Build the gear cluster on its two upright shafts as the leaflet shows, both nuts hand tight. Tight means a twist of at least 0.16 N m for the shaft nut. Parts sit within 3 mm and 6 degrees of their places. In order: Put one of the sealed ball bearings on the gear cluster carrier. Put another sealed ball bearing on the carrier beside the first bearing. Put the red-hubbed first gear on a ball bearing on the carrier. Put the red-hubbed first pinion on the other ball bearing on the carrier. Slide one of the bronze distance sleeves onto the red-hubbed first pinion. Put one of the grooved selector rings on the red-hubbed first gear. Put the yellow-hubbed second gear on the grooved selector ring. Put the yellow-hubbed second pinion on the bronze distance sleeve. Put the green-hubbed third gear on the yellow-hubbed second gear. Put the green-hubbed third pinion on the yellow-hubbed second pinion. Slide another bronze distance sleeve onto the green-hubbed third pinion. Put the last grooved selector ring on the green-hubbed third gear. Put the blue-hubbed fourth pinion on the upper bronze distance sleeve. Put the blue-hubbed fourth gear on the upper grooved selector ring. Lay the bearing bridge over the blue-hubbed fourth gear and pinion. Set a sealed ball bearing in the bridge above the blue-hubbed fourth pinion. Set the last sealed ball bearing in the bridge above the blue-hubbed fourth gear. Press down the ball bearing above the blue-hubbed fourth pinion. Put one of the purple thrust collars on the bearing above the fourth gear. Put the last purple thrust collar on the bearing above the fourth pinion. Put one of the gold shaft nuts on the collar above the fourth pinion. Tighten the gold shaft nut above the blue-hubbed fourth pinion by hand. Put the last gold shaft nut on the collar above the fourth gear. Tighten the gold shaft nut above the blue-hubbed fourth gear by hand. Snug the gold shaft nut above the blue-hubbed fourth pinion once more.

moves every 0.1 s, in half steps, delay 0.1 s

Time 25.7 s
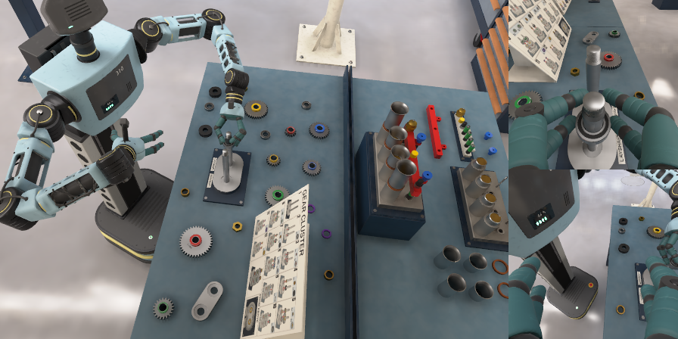C557 R420727424498557582600500503112t519434631i519566631m481566631r481434631e353727366 L485772456489550414401499513013t519517628i519488627m481474631r481526630e465739575

L497618501
L497602501
L497582501
L497552501
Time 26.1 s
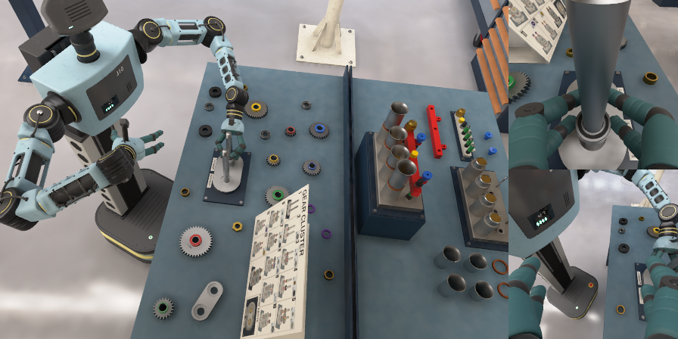C557 R420727424498557582600500503112t519434631i519566631m481566631r481434631e353727366 L485793457488550414401499513013t519517628i519488627m481474631r481526630e464746573

L497528501
Lt500508502i500491503m500506499r500494499
L498502499t500521503i500475505m500490501r500510501
Lt500529503i500466504m500479501r500521501
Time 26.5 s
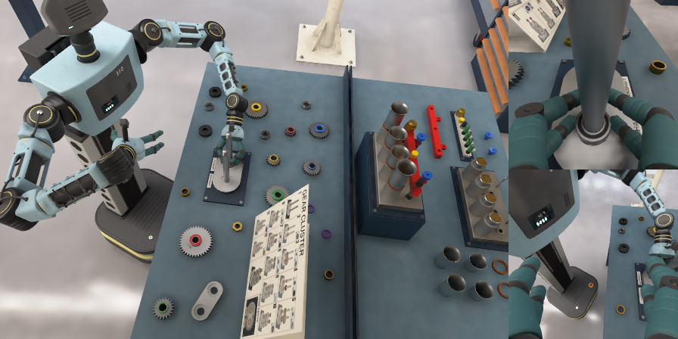C557 R420727424498557582600500503112t519434631i519566631m481566631r481434631e353727366 L485799457489550414401499513016t519519629i519486628m481474631r481526630e463750572

L498502499500500500500t500523500i500471501m500477500r500523500
Lt500513499m500477499r500520499
Lm500482498r500513498
Lm500486498r500505499
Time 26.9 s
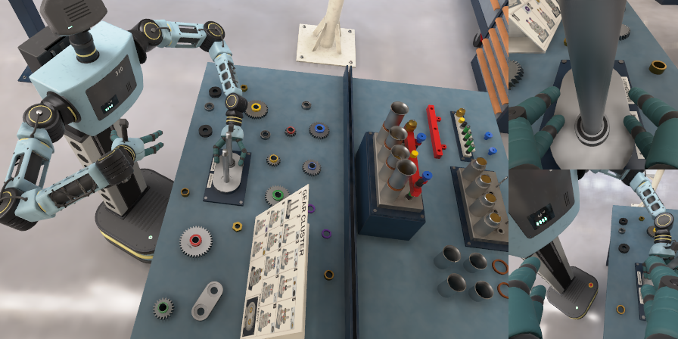C557 R420728424498557582600500503112t519434631i519566631m481566631r481434631e353727366 L485799456489550414401500513078t519548631i519454631m481455631r481547631e463750572

L499498502i500499500m500494499r500499500
Lm500501500
Lm500506501r500497501
Lm500507501r500497501
